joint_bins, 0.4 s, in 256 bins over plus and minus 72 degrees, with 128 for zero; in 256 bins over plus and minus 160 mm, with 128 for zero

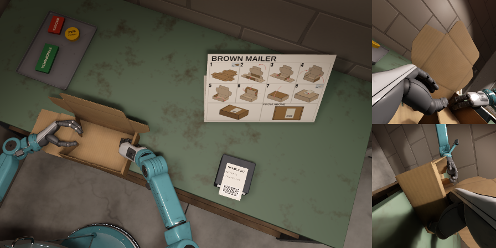R joints 49 26 -57 82 70 -45 -68, 551 -55 848, 47 10 -88, -6 99 9, 4, tips 12 37 122, 20 54 123, 4 57 122. L joints 11 12 1 78 110 -54 -21, 496 140 893, 7 -99 -9, -98 -5 -18, 29, tips 24 -27 124, 21 -70 125, 6 -72 125. Torso joints 327. Base. Camera 324 -338 2173, 27 10 -96, 36 -93 0

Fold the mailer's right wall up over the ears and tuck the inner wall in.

125 129 131 127 137 131 121 0 129 132 126 128 125 126 129 126 127 128 128 128 128 128 128 128 81 128 128 128 128 128 128 128 128 128 128 128 128 128
